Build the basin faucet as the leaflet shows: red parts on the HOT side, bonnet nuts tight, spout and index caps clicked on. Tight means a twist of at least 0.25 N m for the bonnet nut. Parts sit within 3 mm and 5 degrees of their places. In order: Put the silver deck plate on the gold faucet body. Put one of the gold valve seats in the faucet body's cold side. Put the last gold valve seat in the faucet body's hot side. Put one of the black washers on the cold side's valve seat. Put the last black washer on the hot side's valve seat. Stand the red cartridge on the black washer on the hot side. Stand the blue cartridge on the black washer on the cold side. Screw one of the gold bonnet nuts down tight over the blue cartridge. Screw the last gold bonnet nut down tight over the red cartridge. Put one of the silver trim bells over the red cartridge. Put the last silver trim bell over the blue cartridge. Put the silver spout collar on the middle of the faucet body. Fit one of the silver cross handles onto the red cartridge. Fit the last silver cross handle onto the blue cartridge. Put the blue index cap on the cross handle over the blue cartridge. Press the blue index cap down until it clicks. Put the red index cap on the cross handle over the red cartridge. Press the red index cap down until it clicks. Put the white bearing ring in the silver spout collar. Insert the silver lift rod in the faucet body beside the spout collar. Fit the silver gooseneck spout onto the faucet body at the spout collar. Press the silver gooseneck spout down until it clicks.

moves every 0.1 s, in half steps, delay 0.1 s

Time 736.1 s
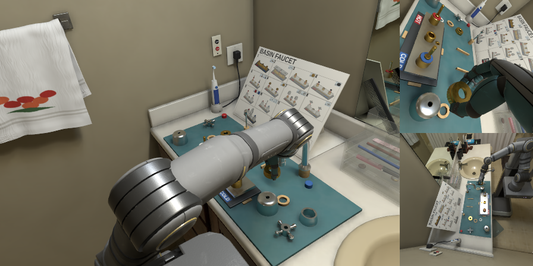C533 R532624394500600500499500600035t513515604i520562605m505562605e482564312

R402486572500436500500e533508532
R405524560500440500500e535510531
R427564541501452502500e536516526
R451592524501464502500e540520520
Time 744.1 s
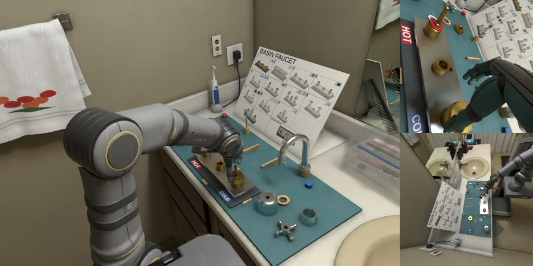C533 R510641417499600499536501593073t513491603i520576606m505575605e461557337

R557502513502482499500t499513501
R556500482502482499500t495512501
R537500455502482499500t487511501
R515504438502482499500t480503501
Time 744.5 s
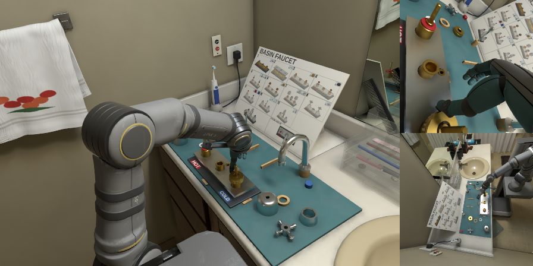C533 R517641420499600499528501596053t531510603i520576606m505575605e465558344

R476504429502484499500t481492501
R449502430t485483500
R447502447500494500500t493478500
R462500471t501481500
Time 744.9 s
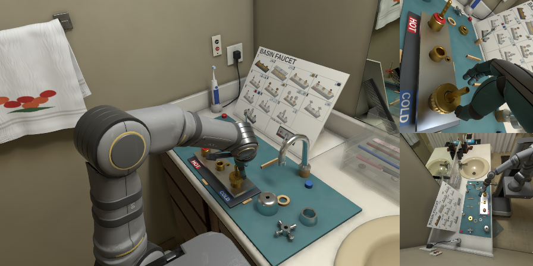C533 R515641410500600500521500598052t504511603i520576606m505575605e463557338

Rt505491501
Rt507500501
Rt506503501
Rt504504501
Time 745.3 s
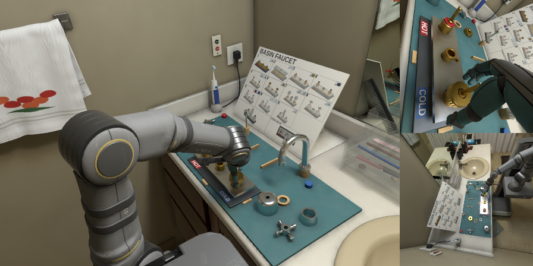C533 R512641407500600500521500598063t510500604i520576606m505575605e460557333

R499500503
R502500512
R501502522
R489502535
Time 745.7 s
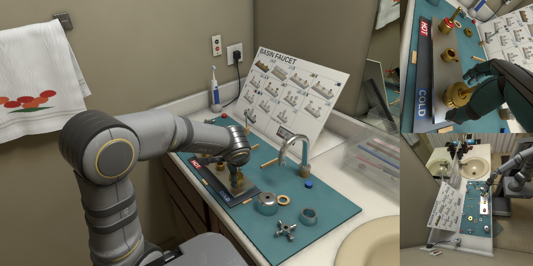C533 R512641408499600500521500598060t512503605i520576606m505575605e460557334

R475502543
R475502552
R484500559
R506500558
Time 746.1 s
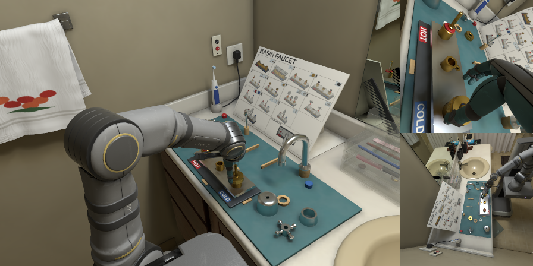C533 R509642414499600500521501598066t513498604i520576606m505575605e461557336

R527500551t499508500
R546500535t497509500
R555500518501494497500t493509500
R549500508501464497500t490506500e544514531
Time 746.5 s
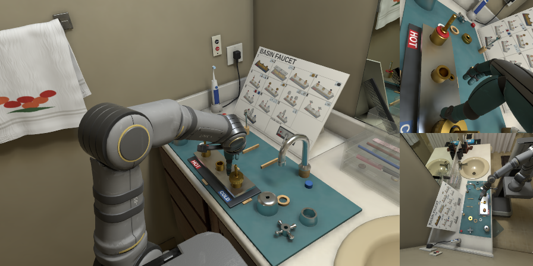C533 R512642421499600499521501598059t521504604i520576606m505575605e464558342

R534502505500430500500t488501500
R511500499500402500500t493498500
R494500489503388501500t499496500
R484498474503382501500t503496500
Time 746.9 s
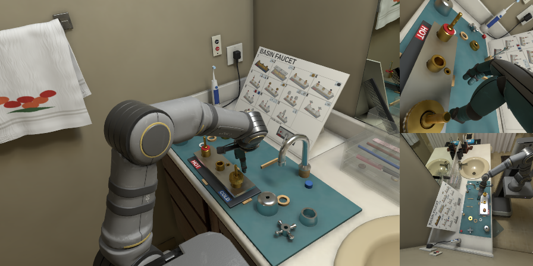C533 R517642422500600499487501599056t509507604i520576606m505575605e471561347

R479498461503382501500
R479498452500382500500t502498500
R481500447500382500500
R481498442500380500500
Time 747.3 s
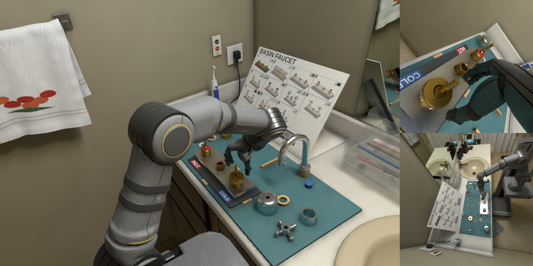C533 R514642416501600500432501573059t512504604i520576606m505575605e478564352

R484498440498386501500
R489496454498416501500
R494496472498450501500
R496498488
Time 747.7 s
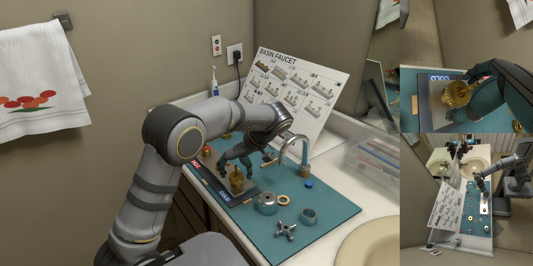C533 R512641408501600500403501526060t512504604i520576606m505575605e483568355

hold
hold
hold
R500500500t500503500i500498500m500497500
R502502499t500506500i500496500m500495500
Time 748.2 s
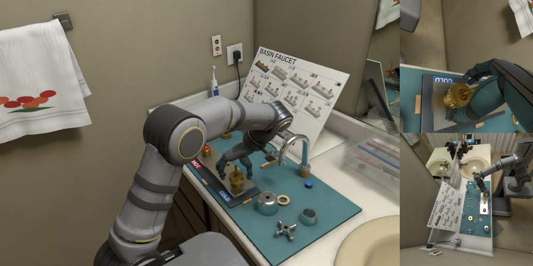C533 R511641407500600500402500520060t512504604i520576606m505575605e483568355

Rm500495500
Rt500505500i500496500m500495500
Rt500505500i500496500m500495500
Rt500505500i500496500m500495500
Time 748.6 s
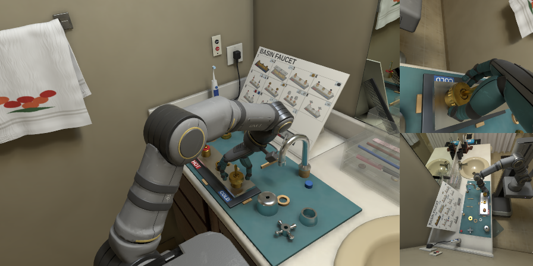C533 R512642407500600500402500520048t512510604i520571606m505569605e483568355

Ri500496500m500495500
Rt500504500i500496500m500495500
Rt500504500i500495500m500501500
R500500500500502500500i500495500m500501500
R500500500500512500500t500499500i500494500
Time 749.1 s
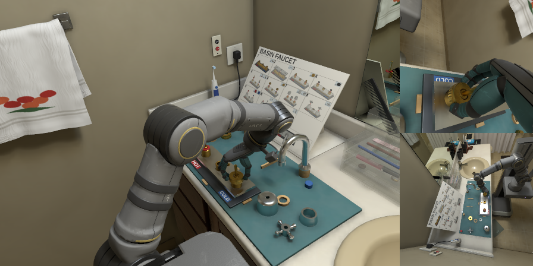C533 R512642407500600500402500521039t512515604i520565606m505566605e483568355

R498500501500524500500t501500500i500499500m500499500
R498500501500532500500t502516497i499493498m500492498
R499500503500536500500t503530491i499486497m500485496
R499498503500528500500i499486497
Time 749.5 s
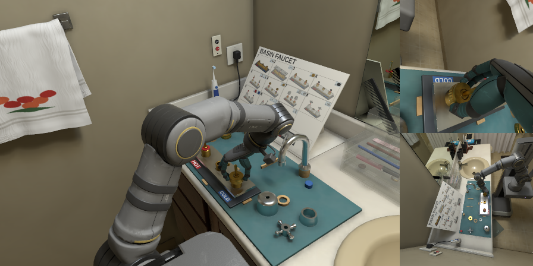C533 R512642407500600500405500532036t513516604i520563605m505565605e482567353

R499498503t503528491i498485497m500485496
hold
hold
Rt503532489i498484496m499484495
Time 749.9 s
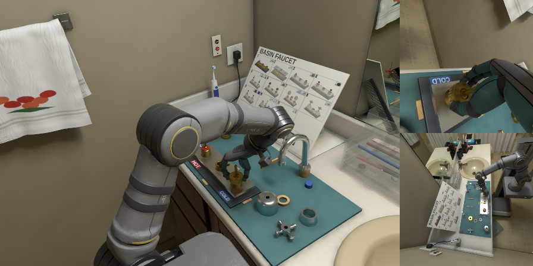C533 R512642407500600500409500540034t513517604i520562605m506565605e481566353

Rt503535486i498482495m499482494
R499498503500506500500t504538484i498480494m499480493
R499498503500534500500
R498498501500566500500
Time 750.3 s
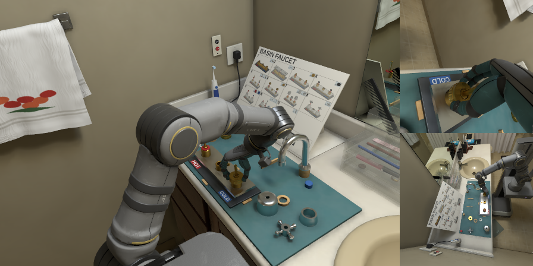C533 R512642407500600500409500542034t513517604i521562605m505565605e481566352

R498498501500594500500
R498498501500602500500t503535486i497482495m499482494
R499498503500580500500t502528490i497486496m500486495
Rt502528491m500486496
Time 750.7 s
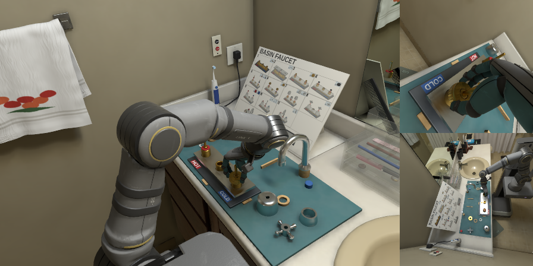C533 R511642407500600500441500580034t513517604i521562605m505565605e473561345

R501498502
Rt503530490i497485496m500485495
Rt503533487i497483495m500483494
Rt504536484i497481494m500481493
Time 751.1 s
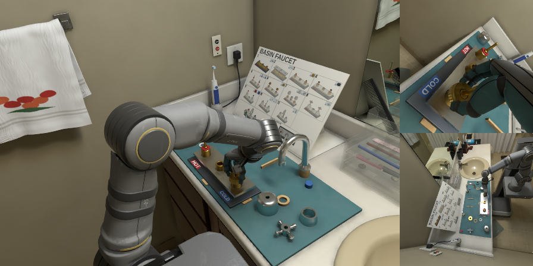C533 R511642407500600500448500586034t513517604i521562605m505565605e472560344

R501498502500504500500t504538484i497480494m499480493
R501498502500532500500
R499498503500566500500
R500498504500594500500
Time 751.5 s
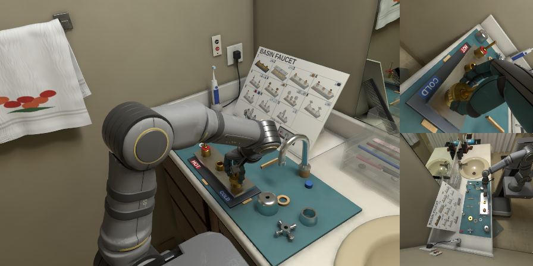C533 R511642407500600500455500589033t513517604i521562605m505564605e471560343

R500498504500602500500
R502498504500578500500t503535486i497481495m500482494
R501498502502546499500t503536485
Rt503538483i497480494m500481493
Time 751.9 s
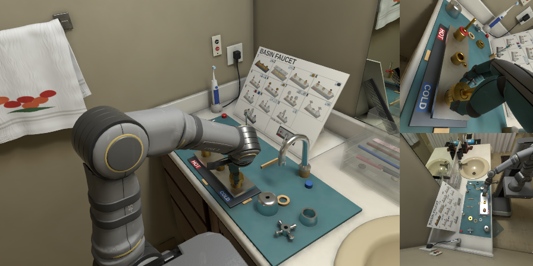C533 R511642407500600500503500600033t513517604i521562605m504564605e462557336

hold
R503498501500502500500
hold
hold
R502498504500532500500
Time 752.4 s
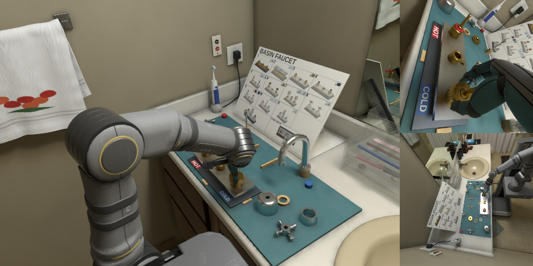C533 R511642407500600500506500600033t513518604i521562605m504564605e462557335

R502500504498564501500
R502500504497584499500
R504498503499588498500
R504498503502576499500e468500495
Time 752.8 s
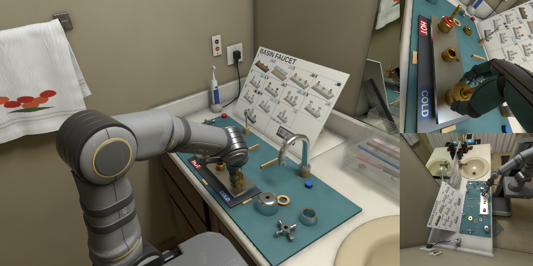C533 R511642407499600499530501595033t512518604i521562605m504565605e459556333

R504498503504554498500
hold
R505498502
Rt509538484m500480493
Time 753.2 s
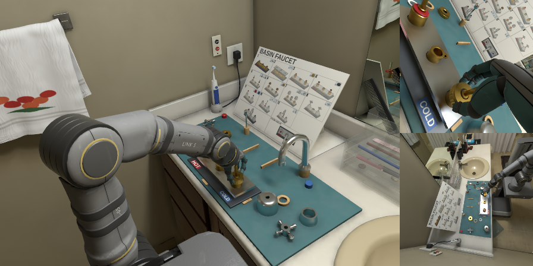C533 R511642408500600500559500581033t509518604i521561605m505565605e455556332

hold
hold
Rt511538483
R504498500498506501500
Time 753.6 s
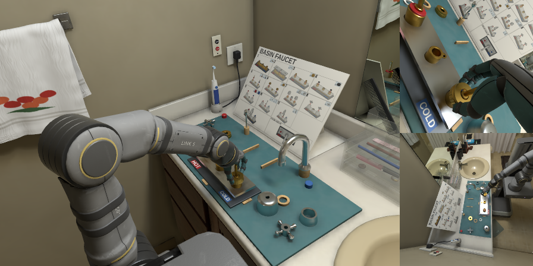C533 R511642408500600501561500580033t509517604i522561605m506565605e454556332

R503498501498522501500
R503498501498540501500
R504498500498552501500
R506498499499552498500
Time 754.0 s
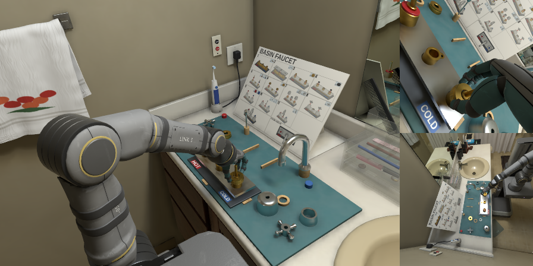C533 R510642408499600500569500572031t514519604i521560605m506565605e454556333

R508498498499540498500
R507498496
hold
hold
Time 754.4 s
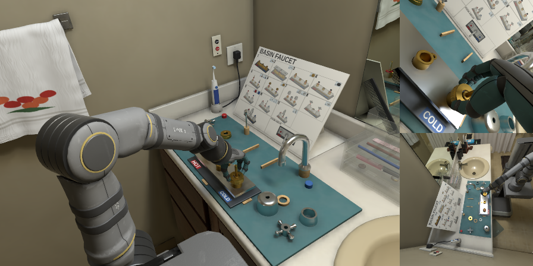C533 R510642409500600501581500558031t513519604i521559605m507565605e453556334

hold
hold
R507498496498514501500
R505498497498524501500
R505498497498534501500
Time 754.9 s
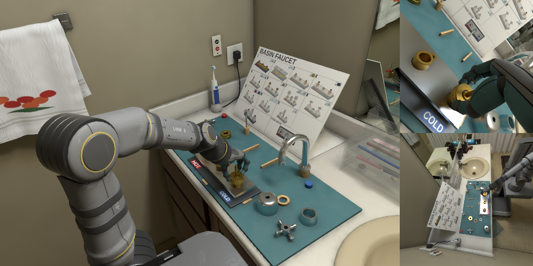C533 R510642409500600501582500557031t512519604i521559605m507565605e453556334

R507498496499538498500
R507498496499530498500t509537484m498479492
hold
Rt512537484m498478492
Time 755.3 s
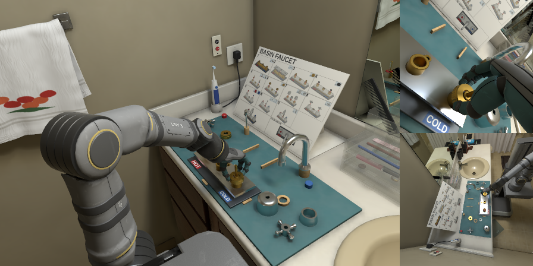C533 R510642409500600501590500543030t510519604i521558605m507565605e454556335

Rt504535483i496481494m498474490
Rt496527486m498477492
Rt494510495i498485494m498479492
Rt496508497i499483493
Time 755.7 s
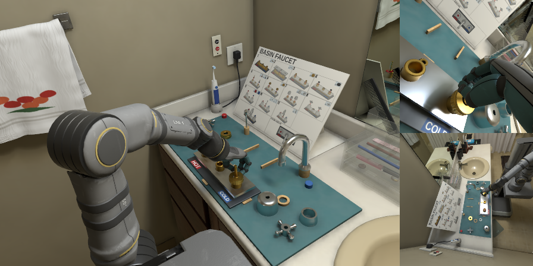C533 R512642410500600501592499540000t522548594i518552604m507557604e455556336

R498496492t496503500i499485495m498483494
R499496498t495497503i499489497m497487496
R500496500t494490506i499492498m497490497
Rt494488506i500494498m498492497
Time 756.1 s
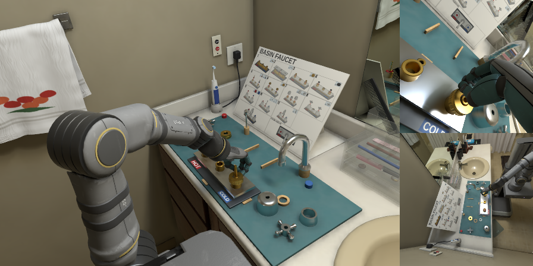C533 R512641410500600501592499540000t520548595i519552605m507557606e455556336

Rt494487506i500496499m499494498
Rt494488506i500496499m499494498
Rt494488506
R498500501500500500500m500495499
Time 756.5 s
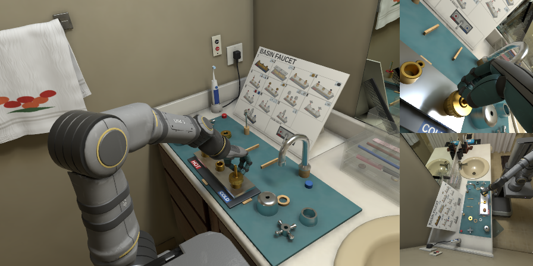C533 R512640410500600501592499539000t518545598i520551605m505555605e456556336

hold
Rt495489505
hold
hold
R498500501500500500500
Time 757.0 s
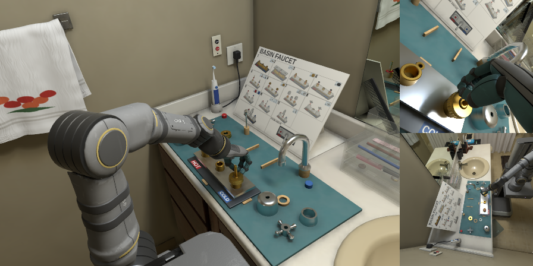C533 R512640411501600502592499539000t517543599i520550605m506554605e456557336

hold
hold
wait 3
Rt498489504i500504501m500502500
Rt498476505i501515502m500512501
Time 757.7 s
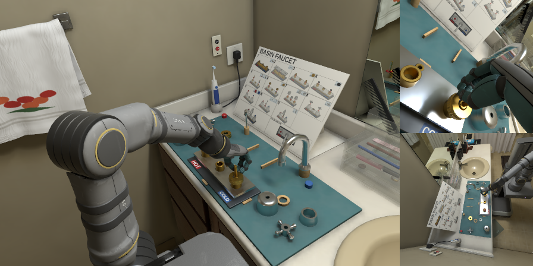C533 R512640411501600503592498539000t515540600i520549604m506552605e456556336

Rt498465504i500524501m500521500
R499506498t498465503i500522500m500520500
Rt499465500
Rt499469499
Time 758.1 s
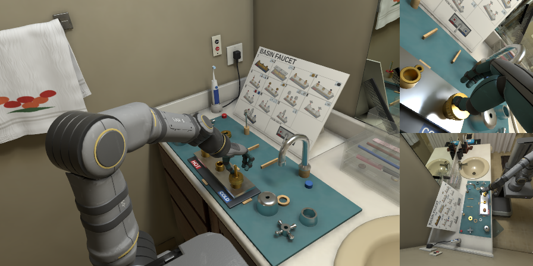C533 R513639411501600504592498539036t514522604i520570606m506571606e455556336

Rt500474497
Rt500497500
Rt500508501
Rt500510502
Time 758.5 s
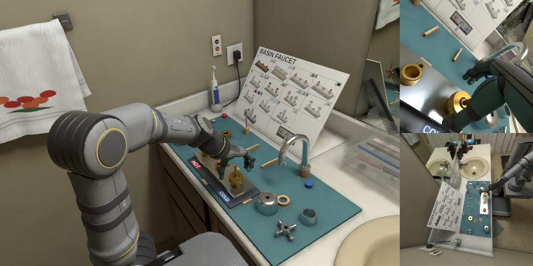C533 R512640411500600503592499539071t513492603i520575605m506576605e456557336

Rt500506501
Rt500503500
hold
hold
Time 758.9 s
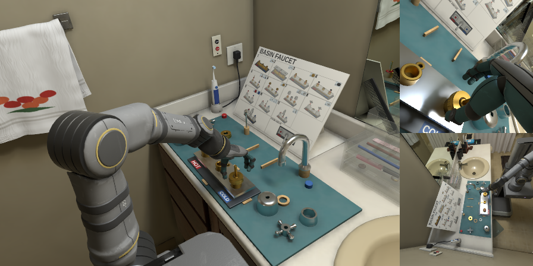C533 R512640411500600502592499539060t513503604i520575605m506576605e456557336

R498494492497500499500
R494486485496498500500
R494480480494498501500
R494476480494496501500
R497484486
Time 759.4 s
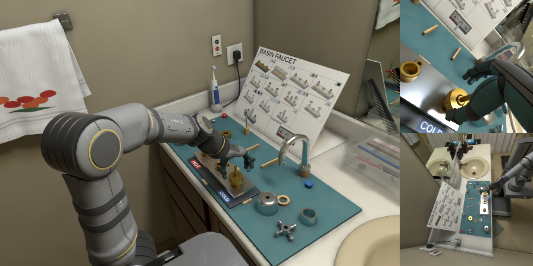C533 R512639409501600501592499540060t513503604i520575605m506576605e453556335

R496494493
R499510498
R500524500
R500530500
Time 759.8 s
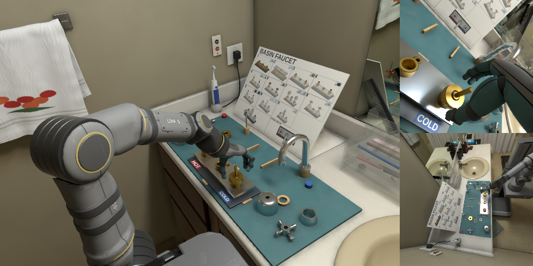C533 R511637407500600499591500541060t513503604i520575605m506576605e451556334

R498528501
R498520501
hold
hold
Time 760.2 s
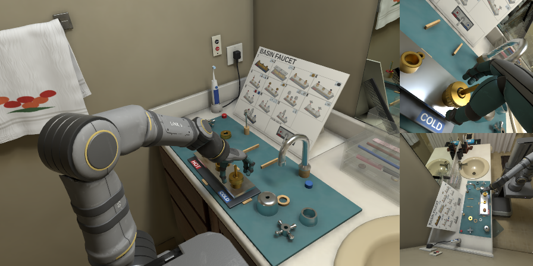C533 R511641407500600499591500541060t513503604i520575605m506576605e453556335

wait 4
R501500502
hold
hold
hold
R501500502501500502500t500504500i500497500m500497500
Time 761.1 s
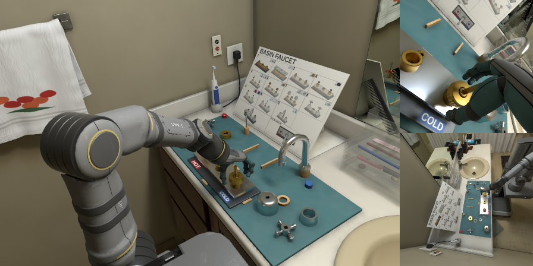C533 R511642407500600499591500541060t513503604i520575605m506576605e454556335

R502498504503500501500t500506500i500495500m500495500
Rt500506500m500495500
R500498504t500506500i500495500m500495500
Rt500505500i500495500m500495500
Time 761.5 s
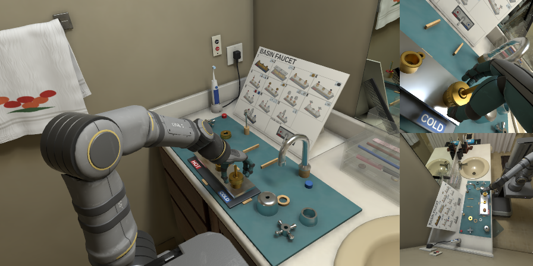C533 R512642407500600500591500541050t513509604i520571605m506571605e454556335

Rt500505500i500495500m500495500
Rt500504500i500495500m500495500
Rt500504500i500495500m500495500
Rt500499500i500495500m500495500
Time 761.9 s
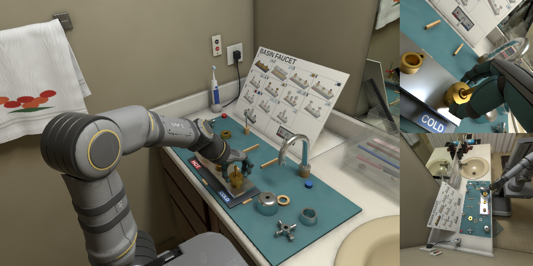C533 R512642407500600500591500541039t513513604i520565605m506565605e454556335

R501500502500502500500i500497500m500499500
R501500502500506500500t501515498i499493499m500493498
R500500500500512500500t502531492i498487497m499487495
R500498500500516500500t504540485i498481495m499482493
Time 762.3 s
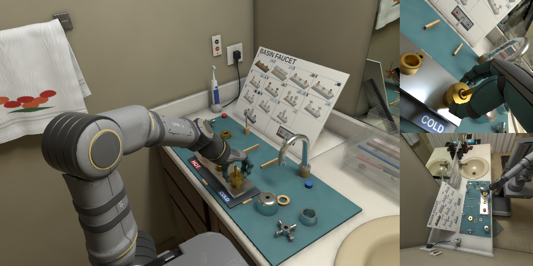C533 R512642407500600500592500540036t513514604i520562605m506563605e454556335

R500498500500518500500i498481494m499482493
R503498501500514500500t505539484i497479494m500480493
Rt506539484
hold
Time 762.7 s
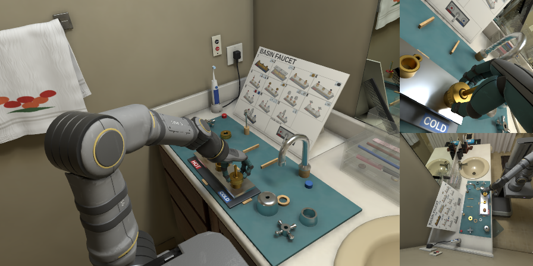C533 R511642408500600500595500532033t510516604i521561605m506562605e455556336

hold
Rt508540483
hold
R500500500500506500500
R500500500500534500500
R500500500500568500500
